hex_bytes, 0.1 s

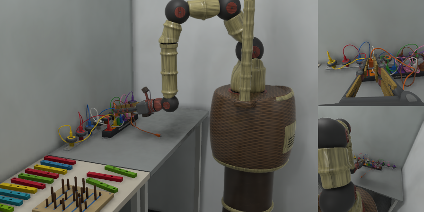R -197 607 2021, -89 24 40, 41 1 91, 16. Base. Camera 734, 0 28 96, 100 0 0

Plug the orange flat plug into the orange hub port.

76F7F185481A81F7EFFFD800800800
